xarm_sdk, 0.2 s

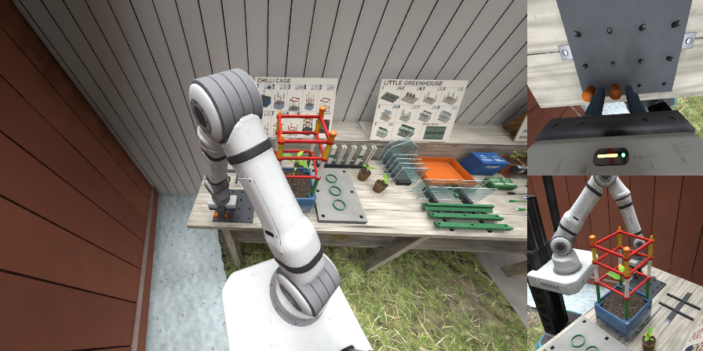R 426 160 34, -1 0 -100, -35 -94 1, 38. Base. Head -18 48. Camera -1 126 735, 64 -21 -74, -31 -95 0
arm.set_servo_cartesian([425.8, 159.7, 34.3, 179.6, 0.3, -20.2])
arm.set_gripper_position(296)
base.move(0.0, 0.0, 0.0)
head.move(-17.9, 47.9)

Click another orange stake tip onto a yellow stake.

arm.set_servo_cartesian([425.6, 159.7, 30.6, 179.7, 0.2, -20.2])
head.move(-17.8, 48.0)
